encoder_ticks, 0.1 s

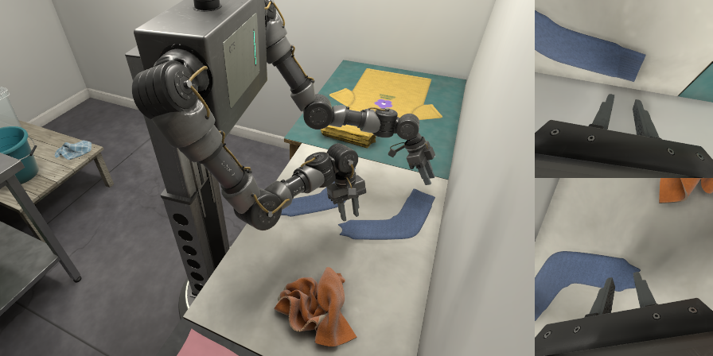R joints 23 -3 -61 82 15 -97 96, 457 12 888, 24 -15 -96, -78 -62 -10, 34. L joints 30 -2 19 60 -18 -59 -15, 694 264 892, 53 -19 -83, 27 96 -5, 34. Torso joints 931. Base. Camera 497 -824 1772, -27 70 -67, 94 33 -3
2312,2011,1358,2984,2218,942,3146,34,2384,2020,2263,2733,1842,1378,1879,34,931,0,0,2048

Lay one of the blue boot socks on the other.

2313,1988,1345,2886,2221,992,3155,34,2397,2037,2252,2628,1861,1466,1860,34,931,0,0,2048
